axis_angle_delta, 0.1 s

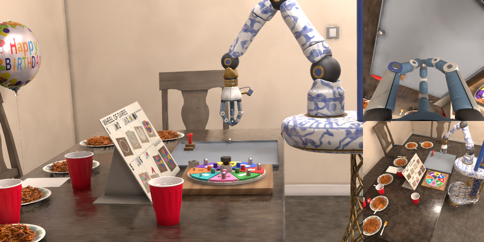R 430 -148 888, 0 0 -100, -1 100 0, 9, tips 0 -12 146, 11 6 146, -11 6 145. Base. Camera 257 2269 1292, 16 -97 -16, -99 -15 -5

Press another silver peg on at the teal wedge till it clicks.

position: 0.4 3.9 0.1; rotation: -0.80 0.15 0.58 0.1; gripper: 0.9; thumb: 0.0 1.9 -1.1; index: -2.4 -1.4 -1.8; middle: 2.4 -1.4 -1.7
base: 0.0 0.0 0.0
